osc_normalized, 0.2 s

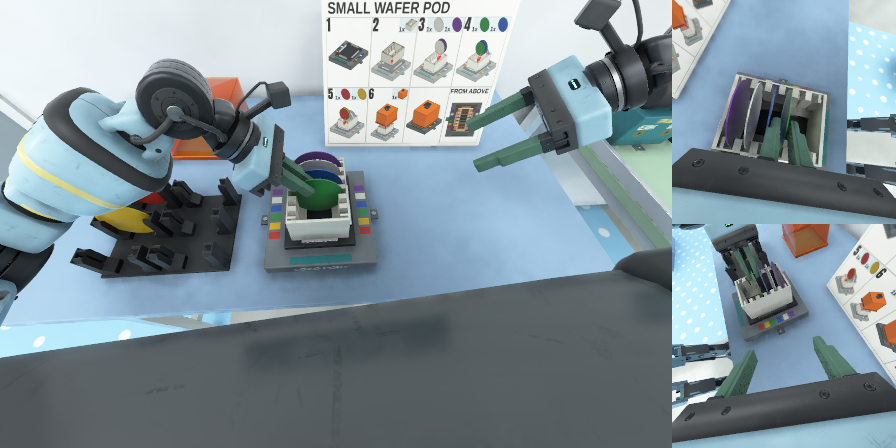R 445 -266 1008, 20 68 -70, 96 -28 0, 78. L 462 7 929, -5 -61 -79, -100 8 0, 12. Base. Head -8 60. Camera 192 -9 1257, 49 -7 -87, -14 -99 0

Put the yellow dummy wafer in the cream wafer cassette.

[0.000, 0.000, 0.000, 0.000, 0.000, 0.000, -0.42, 0.001, 0.007, 0.099, 0.000, 0.000, 0.000, 0.79, 0.000, 0.000, 0.000, 0.000, 0.000]
